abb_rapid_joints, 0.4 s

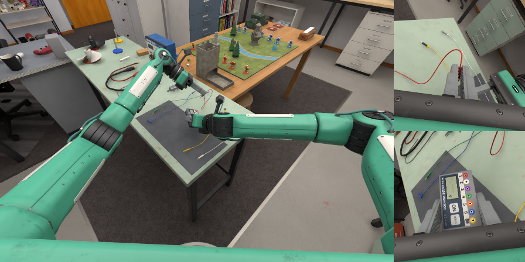R joints 76 28 -99 105 -161 46 102, 650 32 75, 68 49 -55, 28 -86 -42, 55. L joints 63 9 -38 53 -88 88 -43, 739 -1 153, -16 -81 -57, -92 -9 39, 5. Torso joints 604. Camera 135 3 590, 66 2 -75, 4 -100 0
T_ROB_R: MoveAbsJ [76.0,28.1,-99.0,105.1,-160.8,45.6,102.0], vmax, fine, tool0;
T_ROB_R: g_MoveTo 54.6;
T_ROB_L: MoveAbsJ [63.0,9.1,-37.9,53.2,-88.2,88.3,-42.6], vmax, fine, tool0;
T_ROB_L: g_MoveTo 5.2;
Set_torso [604.1];

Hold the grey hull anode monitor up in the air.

T_ROB_R: MoveAbsJ [71.1,36.4,-94.2,102.5,-155.7,15.3,87.5], vmax, fine, tool0;
T_ROB_R: g_MoveTo 44.8;
T_ROB_L: MoveAbsJ [61.8,7.7,-36.4,50.6,-84.7,90.8,-50.8], vmax, fine, tool0;
T_ROB_L: g_MoveTo 0.2;
